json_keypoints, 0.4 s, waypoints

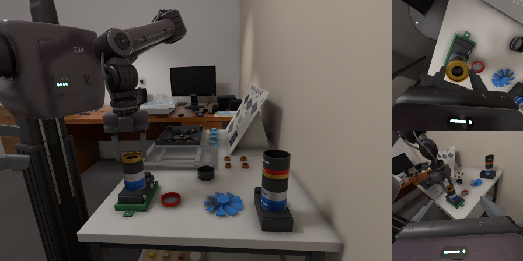R 372 -291 1055, 28 89 -35, 90 -37 -22, 110. L 382 -42 945, 0 0 -100, 77 64 0, 57. Base. Camera 807 -462 1166, -45 85 -27, 89 45 -4
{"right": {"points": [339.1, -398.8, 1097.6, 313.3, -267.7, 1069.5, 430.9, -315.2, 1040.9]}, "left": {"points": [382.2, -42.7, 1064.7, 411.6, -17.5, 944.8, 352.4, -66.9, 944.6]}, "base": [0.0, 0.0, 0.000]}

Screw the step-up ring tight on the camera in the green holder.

{"right": {"points": [339.1, -398.8, 1097.6, 313.3, -267.8, 1069.4, 431.0, -315.3, 1041.0]}, "left": {"points": [382.4, -42.4, 1065.1, 416.1, -31.9, 945.0, 348.1, -52.6, 945.1]}, "base": [0.0, -0.1, 0.000]}
